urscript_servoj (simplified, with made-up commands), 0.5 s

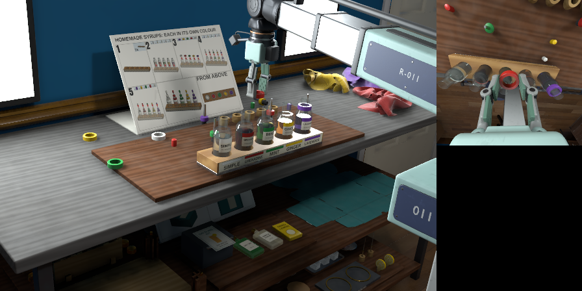R joints 100 95 118 121 0 -95 -18, -69 -687 177, 0 -1 -100, -99 -15 0, 37. Torso joints 655. Base. Camera 900 277 588, -60 -69 -39, -77 64 5
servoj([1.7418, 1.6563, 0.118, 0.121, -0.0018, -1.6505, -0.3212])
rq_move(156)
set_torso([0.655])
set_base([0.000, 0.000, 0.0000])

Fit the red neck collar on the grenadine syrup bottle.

servoj([1.6262, 1.6682, 0.097, 0.099, 0.0029, -1.6651, -0.2051])
rq_move(255)
